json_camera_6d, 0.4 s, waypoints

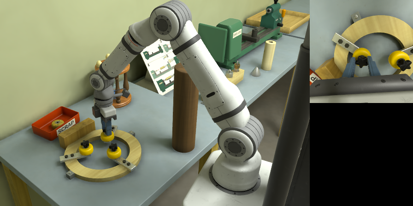R -189 105 1294, 0 85 52, 50 45 -74, 30. Base. Camera 837, 0 -85 -52
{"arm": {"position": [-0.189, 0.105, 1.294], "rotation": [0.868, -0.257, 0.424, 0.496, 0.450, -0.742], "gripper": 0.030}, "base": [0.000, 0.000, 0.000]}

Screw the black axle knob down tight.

{"arm": {"position": [-0.189, 0.105, 1.295], "rotation": [0.946, 0.167, -0.277, -0.323, 0.493, -0.808], "gripper": 0.000}, "base": [0.000, 0.000, 0.000]}
